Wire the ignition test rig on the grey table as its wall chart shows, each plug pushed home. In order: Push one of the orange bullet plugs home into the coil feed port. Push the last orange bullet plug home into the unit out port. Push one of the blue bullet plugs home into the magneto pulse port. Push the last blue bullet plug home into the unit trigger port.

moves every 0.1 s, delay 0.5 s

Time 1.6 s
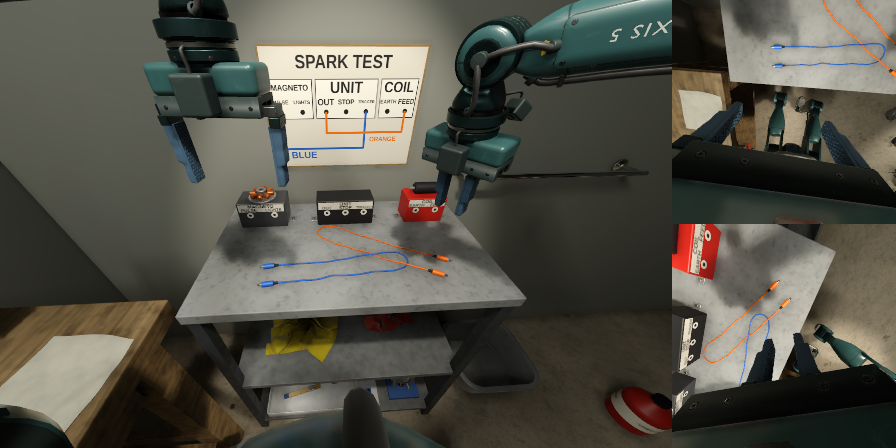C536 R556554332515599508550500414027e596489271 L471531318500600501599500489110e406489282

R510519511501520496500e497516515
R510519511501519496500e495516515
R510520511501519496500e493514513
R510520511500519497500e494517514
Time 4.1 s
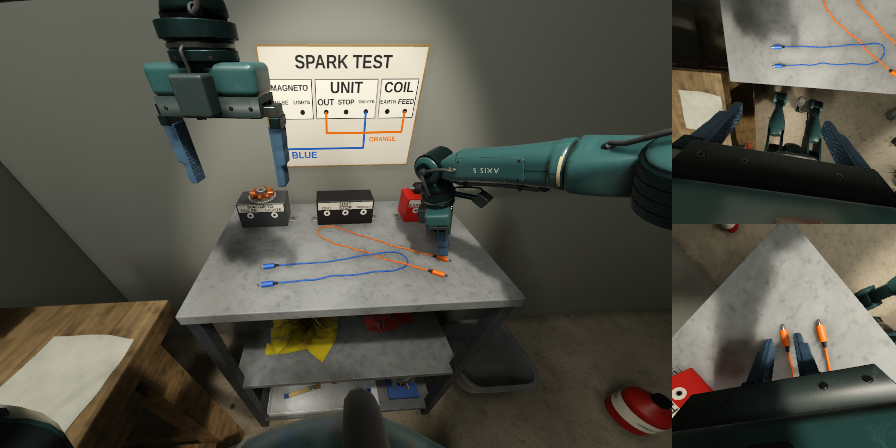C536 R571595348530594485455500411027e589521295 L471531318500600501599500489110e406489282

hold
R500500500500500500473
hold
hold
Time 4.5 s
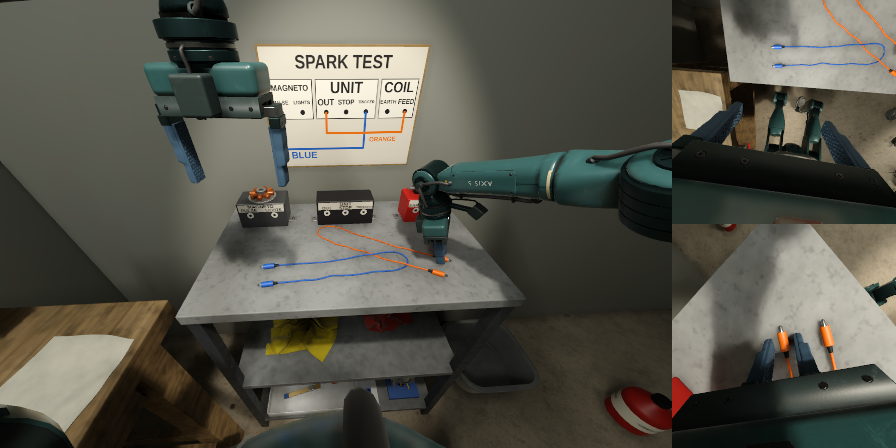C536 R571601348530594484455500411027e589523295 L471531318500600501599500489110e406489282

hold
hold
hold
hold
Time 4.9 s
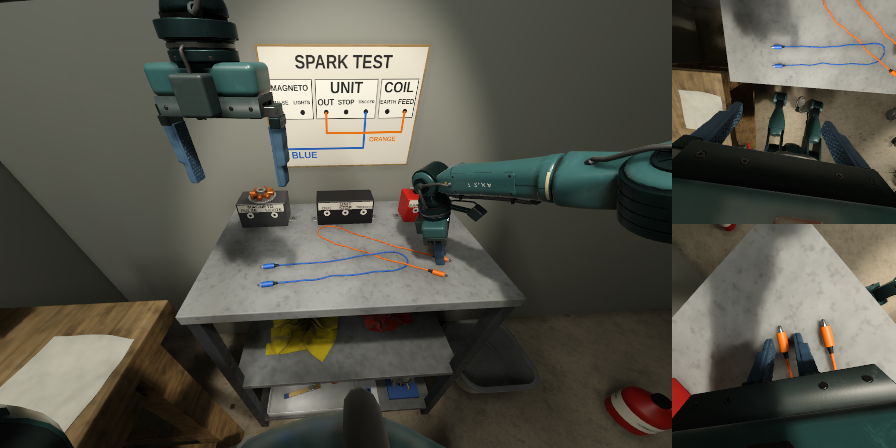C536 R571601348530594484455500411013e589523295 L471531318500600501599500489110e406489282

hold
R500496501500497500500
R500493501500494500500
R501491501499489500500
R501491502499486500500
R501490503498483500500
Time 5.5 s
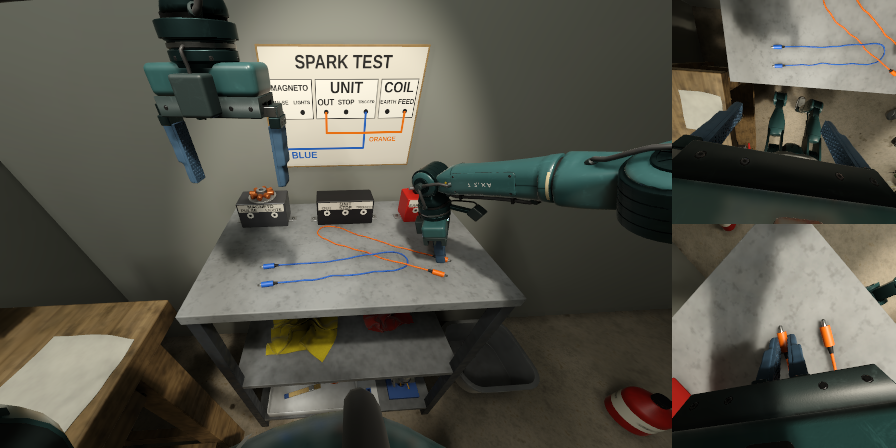C536 R571601348530594484455500411011e589523295 L471531318500600501599500489110e406489282

R501490504498481500500
R502491505498480500500
R503491506498481500500
R503492507498481500500
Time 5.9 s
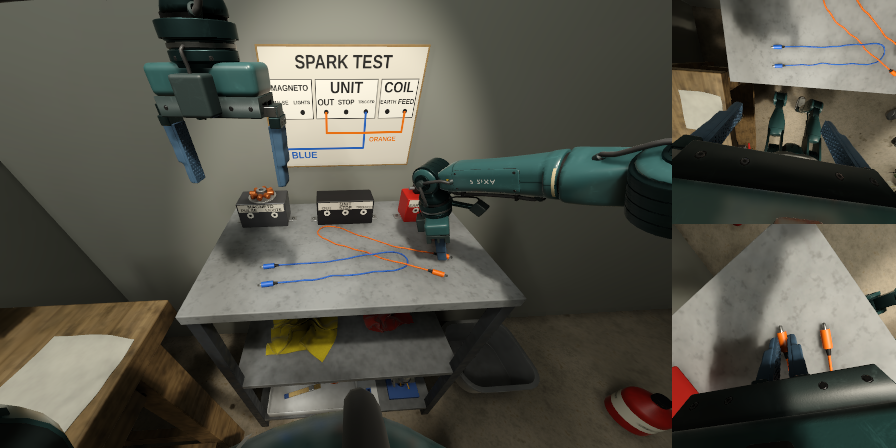C536 R572597349532594488468499405011e590521294 L471531318500600501599500489110e406489282

R503493508499481500500
R503494509499481500500
R503494510498481499500e500495498
R504495511498481499500
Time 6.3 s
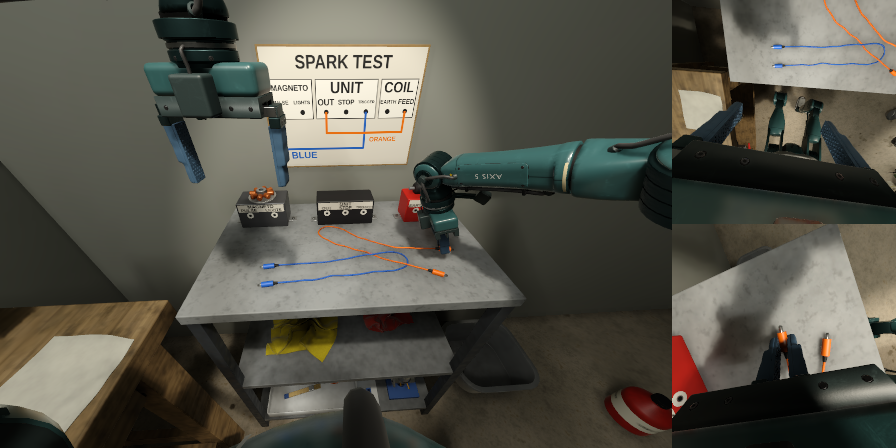C536 R573593351534594496499496400011e591519293 L471531318500600501599500489110e406489282

R504496511499481499500
R504498511499481499500
R504499510499480499500
R504499511499480499500
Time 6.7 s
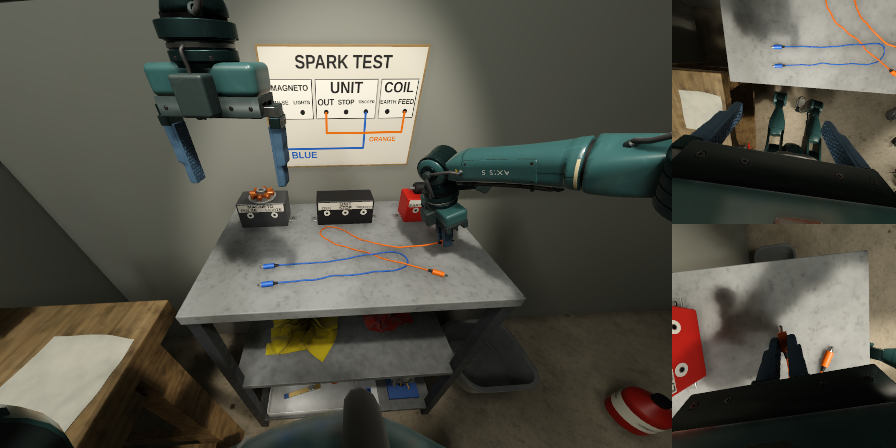C536 R574590355535594503527493404011e592518292 L471531318500600501599500489110e406489282

R503500511498481499500
R503500511499481499500
R503500511499481498500
R503500511499481498500
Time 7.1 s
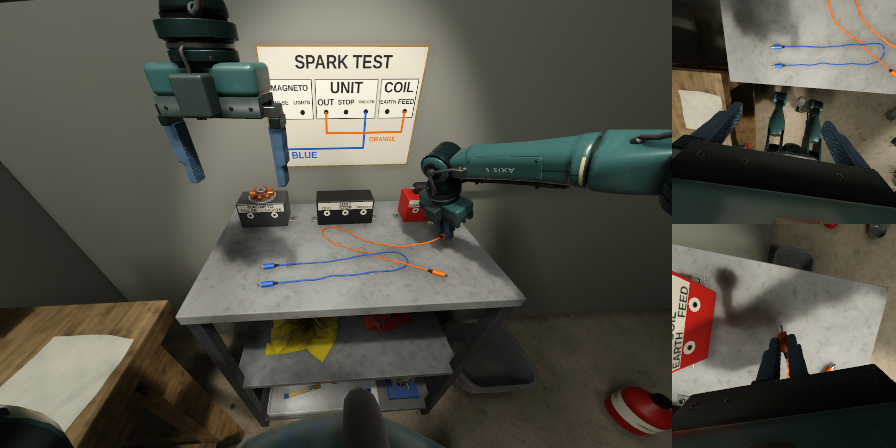C536 R576590359534593512553491416011e593517292 L471531318500600501599500489110e406489282

R503501511499481498500
R503501511499480499500
R503501511499480499500
R503500511500481498500
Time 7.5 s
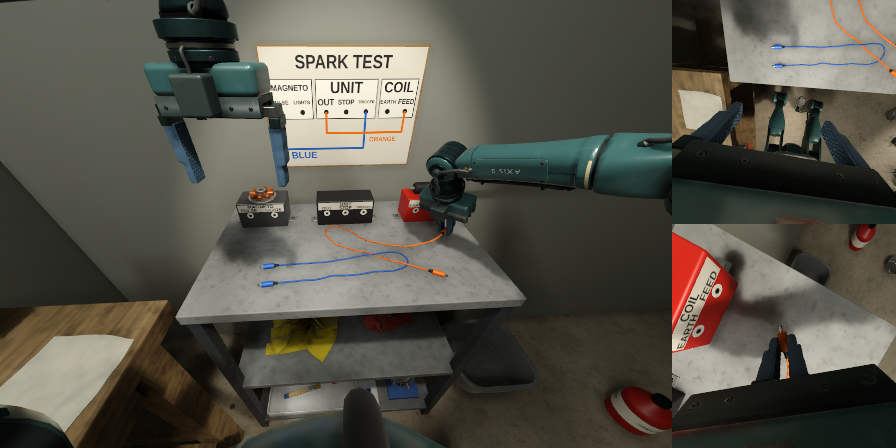C536 R577590364531593519574488434011e595518291 L471531318500600501599500489110e406489283

R503500511500481498500
R502501511500481498500
R502502511500481498500
R501501510500482498500
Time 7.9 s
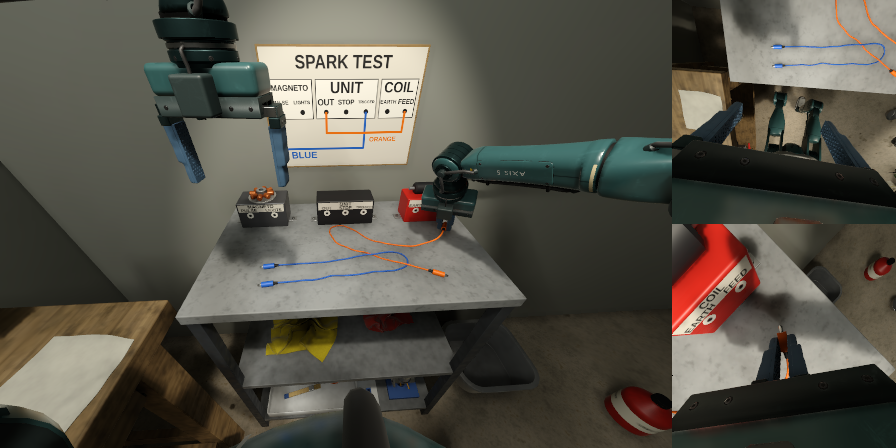C536 R578590369526593526590486458011e597520291 L471531318500600501599500489110e406489282

R501501509500483499500
R501501508500486499500
R501501508500489499500
R500502509500493499500
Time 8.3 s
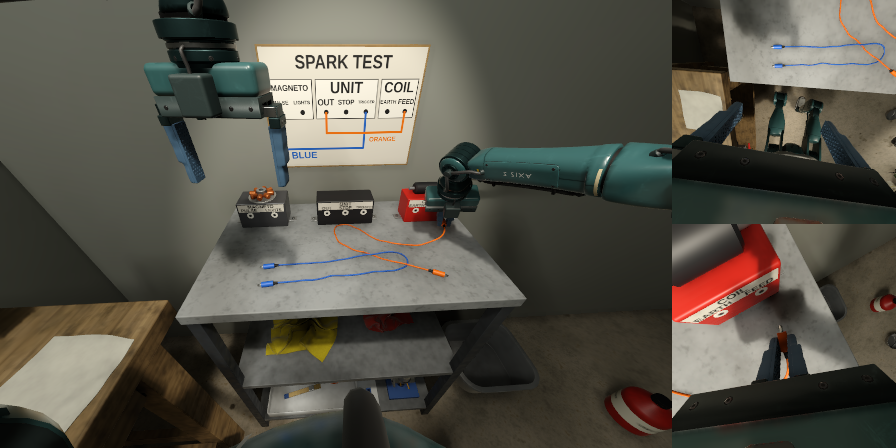C536 R579590373521592532597483484011e598522290 L471531318500600501599500489110e406489282

R500503510
R500502508
hold
hold
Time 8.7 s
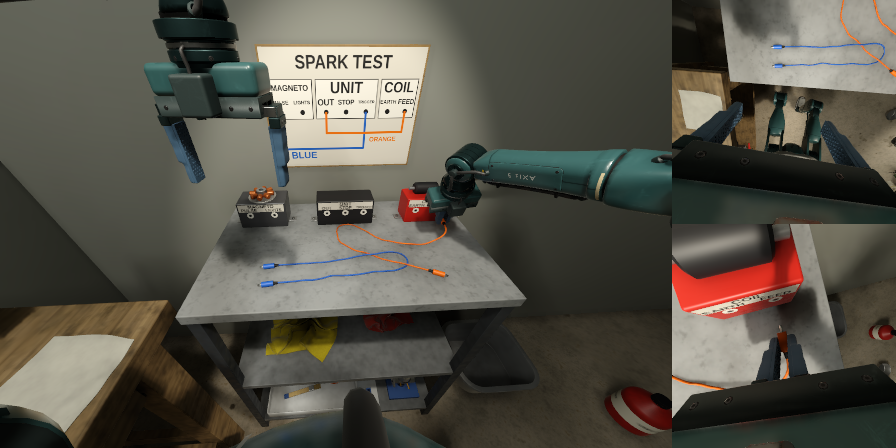C536 R580591377516592536598482502011e599524290 L471531318500600501599500489110e406489282

hold
R501500501
R501500503
R501500505
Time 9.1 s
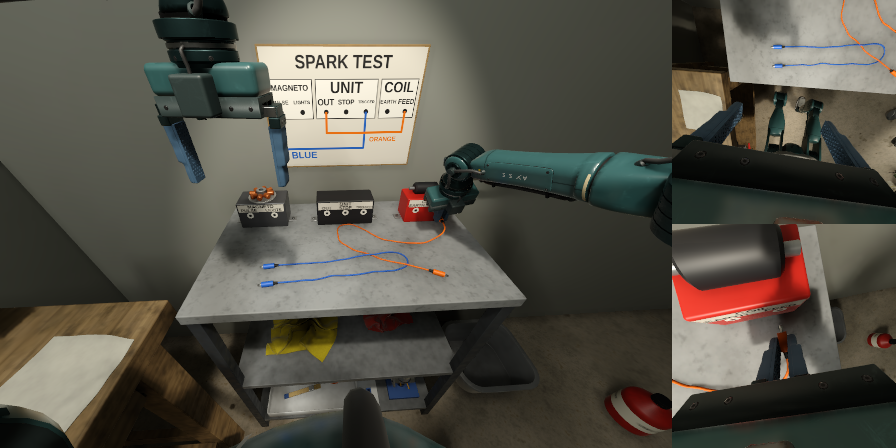C536 R580592380515592536598482504011e597526292 L471531318500600501599500489110e406489282

R501500506
R501500506500501500500
R500500505
R500499505
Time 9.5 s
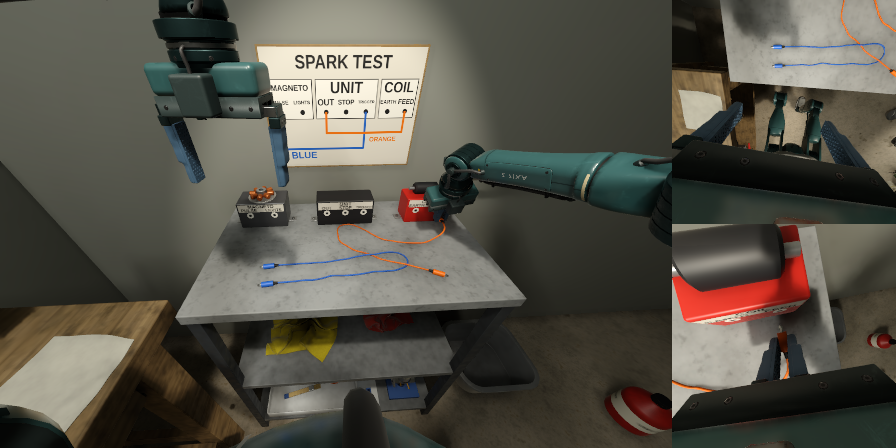C536 R580592380515592536598482504011e597526292 L471531318500600501599500489110e406489282

R500500505
R500500506
R500500506
R500500506
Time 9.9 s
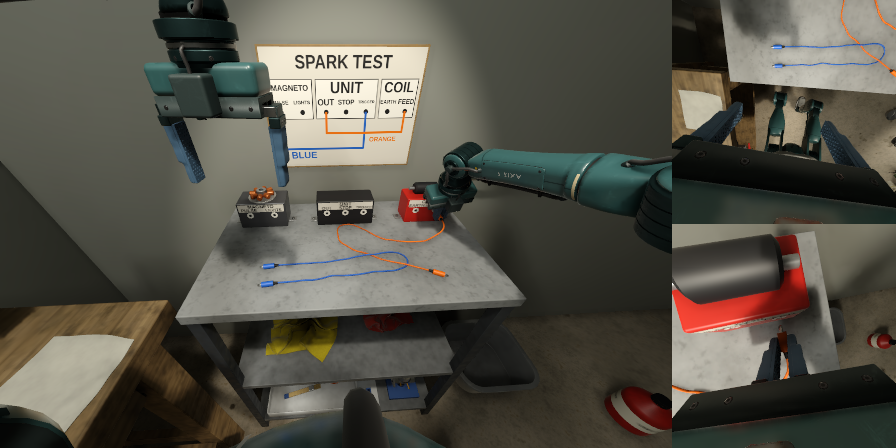C536 R580592383516592536598482504011e595527293 L471531318500600501599500489110e406489282

R499500506500500500500
R499500507
R499500508
R499500510
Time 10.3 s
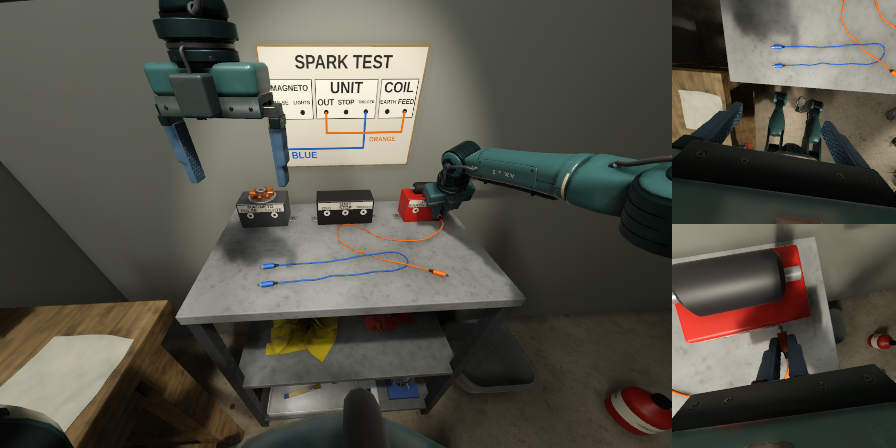C536 R581591385516592535598482503011e592528295 L471531318500600501599500489110e406489283

R499500511
R499501509
R499501508
hold
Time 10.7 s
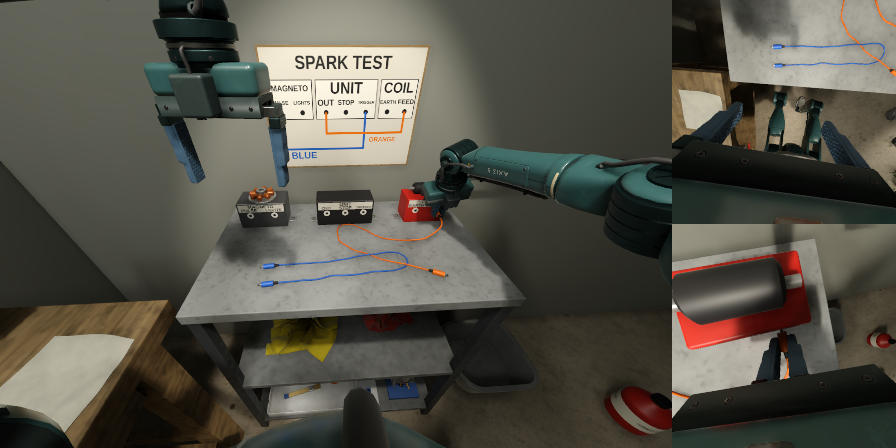C536 R581591386516593534598482503011e590529296 L471531318500600501599500489110e406489283

hold
R500501505
R500501501
R500501499
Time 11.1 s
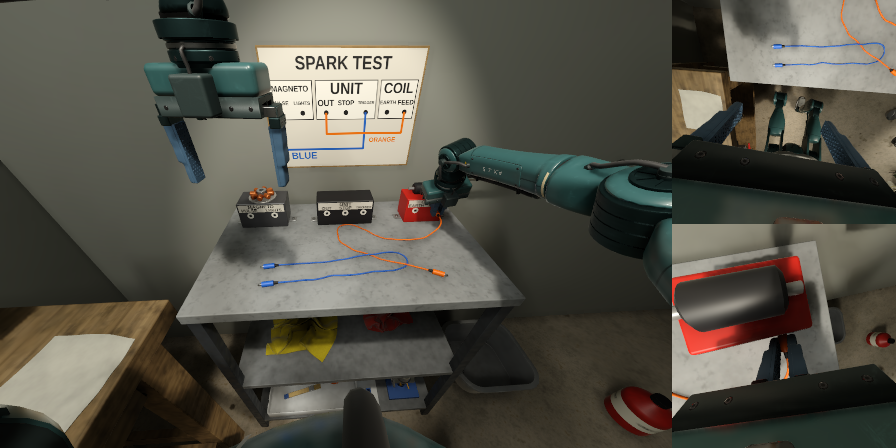C536 R581591387516593533598482503011e588530298 L471531319500600501599500489110e406489283

R500501498
hold
hold
R499500498499500500516
hold
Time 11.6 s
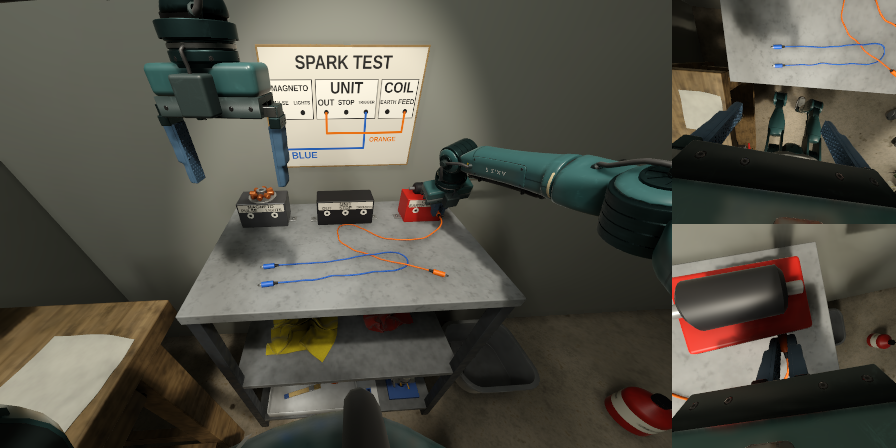C536 R581591387516592535598482503011e590529296 L471531318500600501599500489110e406489282

R500500498
hold
hold
hold
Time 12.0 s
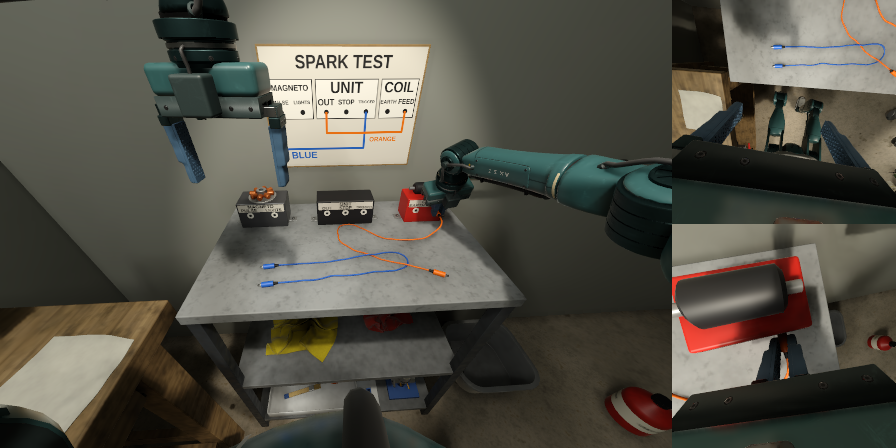C536 R580591386516592535598482503018e591529295 L471531318500600501599500489110e406489282

R499496498500502501500
R498491495500505501500e500490499
R498489493500510501500
R498489492500514501500
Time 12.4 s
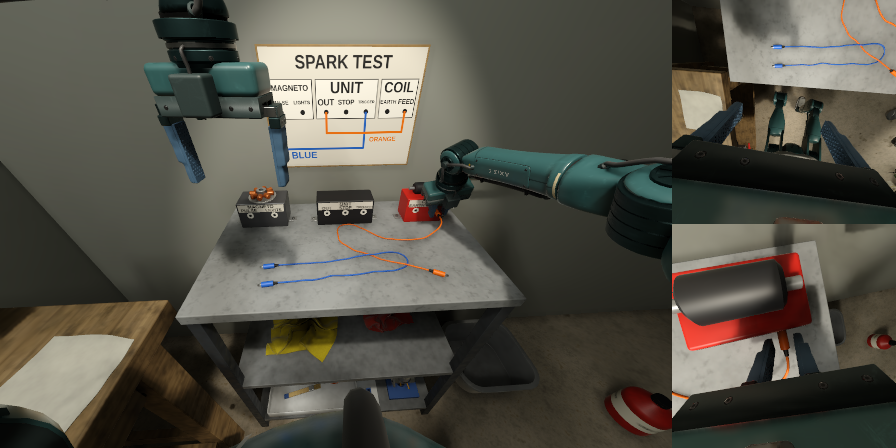C536 R581591386516592535598482503027e591529295 L471531318500600501599500489110e406489282

R497491490500516502500
R497491488500518502500
R497492486500519502500
R496493485500519501500
R496495484500519501500
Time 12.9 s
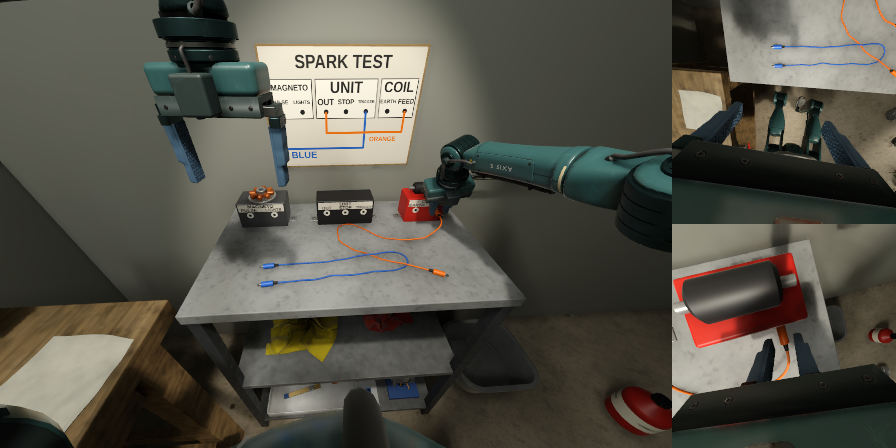C536 R580588384518592534598483493027e591525295 L471531318500600501599500489110e406489283

R495496484501519502500
R495498484501519502500
R496498484501519502500
R495499484500519502500
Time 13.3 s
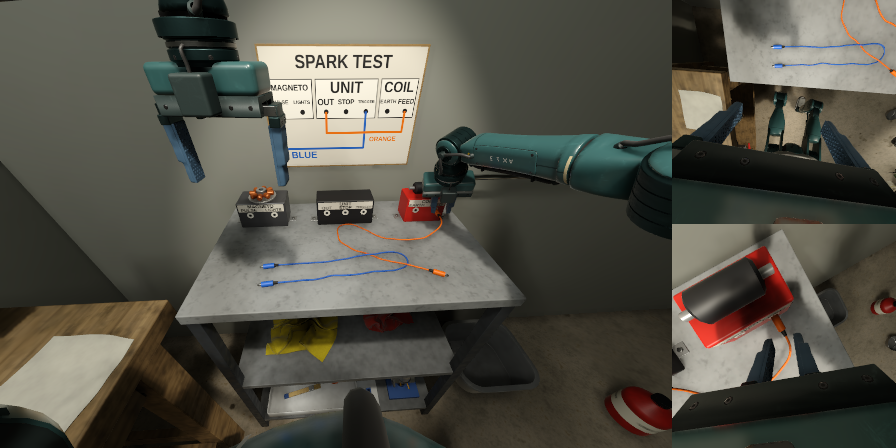C536 R578584379524593528594486468027e591521294 L471531318500600501599500489110e406489282

R496499484500519502500
R495500484501519501500
R495501483501519501500
R495501483501519501500e498492498
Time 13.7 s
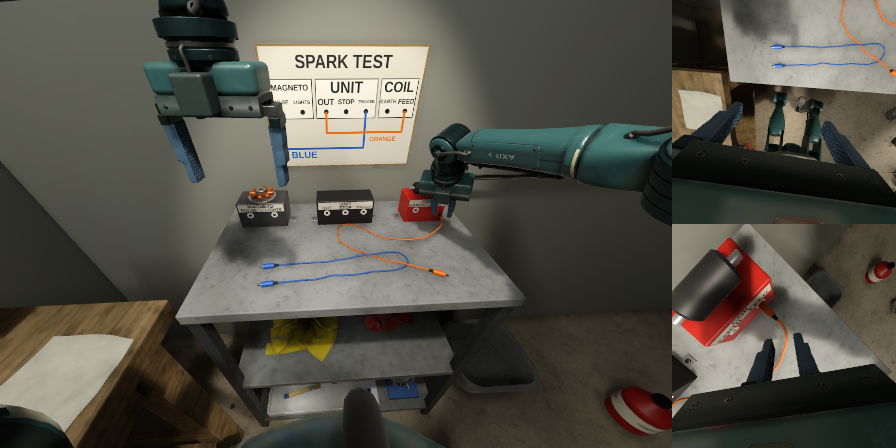C536 R576583371530593521579488440027e591518293 L471531318500600501599500489110e406489282

R495501484501519501500
R494501484502518501500
R495501484502518501500
R495501483501519501500
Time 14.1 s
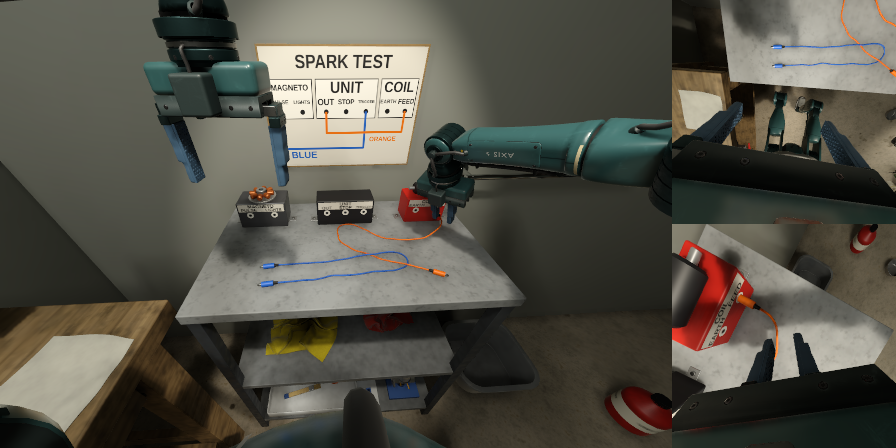C536 R574583364533593513560490420027e591516292 L471531318500600501599500489110e406489282

R495501483501519501500
R494501484502519501500
R495501484502519501500
R495502484501519501500
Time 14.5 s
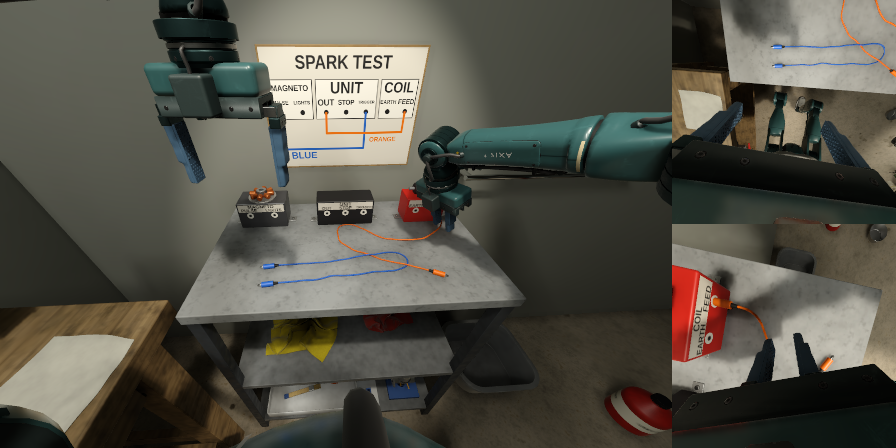C536 R572583358535594508539493408027e590513292 L471531318500600501599500489110e406489282

R495502484501519500500
R494502484501519500500
R494503484502519500500
R495504485502518500500
